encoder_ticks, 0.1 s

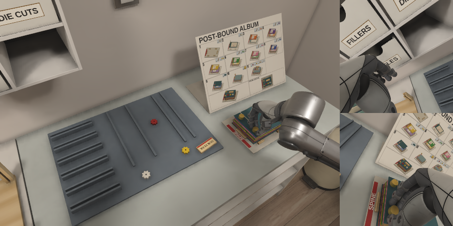R joints -11 30 -13 130 -2 -86 52, 438 -384 848, 0 0 -100, 87 -49 0, 15, tips 16 33 134, 25 66 135, 6 64 135, -11 44 67. L joints 64 64 -48 117 58 -85 63, 673 251 1166, 0 0 -100, -100 0 0, 104, tips 9 10 133, 25 -112 135, 7 -113 135, -11 -113 131. Torso joints 788. Base. Camera 253 168 1473, 51 -44 -74, -65 -76 0
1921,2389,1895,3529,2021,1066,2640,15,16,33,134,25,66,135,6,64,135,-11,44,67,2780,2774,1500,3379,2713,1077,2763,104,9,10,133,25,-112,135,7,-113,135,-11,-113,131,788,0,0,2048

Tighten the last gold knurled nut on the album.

1920,2388,1894,3526,2019,1069,2641,0,18,53,127,24,57,132,7,55,131,-11,44,66,2780,2774,1500,3379,2713,1077,2763,104,9,10,133,25,-112,135,7,-113,135,-11,-113,131,788,0,0,2048
